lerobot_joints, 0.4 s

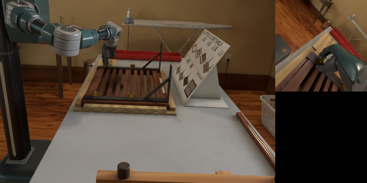R joints 76 41 -84 108 104 -62 -43, 431 8 60, 0 0 -100, -23 97 0, 20, tips 15 29 125, 24 64 125, 6 64 126, -10 40 66, -21 39 60. Torso joints 616. Base. Camera 581 -1366 464, 2 93 -38, 100 0 5
{"j1.pos": 76.4, "j2.pos": 41.1, "j3.pos": -83.6, "j4.pos": 108.3, "j5.pos": 103.6, "j6.pos": -61.9, "j7.pos": -42.9, "grip.pos": 21, "thumb_x.pos": 14.6, "thumb_y.pos": 29.0, "thumb_z.pos": 125.2, "index_x.pos": 23.9, "index_y.pos": 64.3, "index_z.pos": 125.5, "middle_x.pos": 6.3, "middle_y.pos": 64.4, "middle_z.pos": 125.8, "ring_x.pos": -9.7, "ring_y.pos": 40.1, "ring_z.pos": 65.7, "little_x.pos": -21.5, "little_y.pos": 39.2, "little_z.pos": 59.7, "t1.pos": 616.5, "forward.pos": 0.0, "left.pos": 0.0, "turn_left.pos": 0.0}

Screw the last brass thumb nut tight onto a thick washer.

{"j1.pos": 76.5, "j2.pos": 46.2, "j3.pos": -86.2, "j4.pos": 121.3, "j5.pos": 74.6, "j6.pos": -53.1, "j7.pos": 6.6, "grip.pos": 1, "thumb_x.pos": 18.0, "thumb_y.pos": 55.4, "thumb_z.pos": 115.5, "index_x.pos": 21.5, "index_y.pos": 52.7, "index_z.pos": 121.2, "middle_x.pos": 5.3, "middle_y.pos": 51.7, "middle_z.pos": 119.6, "ring_x.pos": -9.7, "ring_y.pos": 40.1, "ring_z.pos": 61.4, "little_x.pos": -20.4, "little_y.pos": 40.2, "little_z.pos": 55.5, "t1.pos": 617.4, "forward.pos": 0.1, "left.pos": 0.1, "turn_left.pos": 0.0}
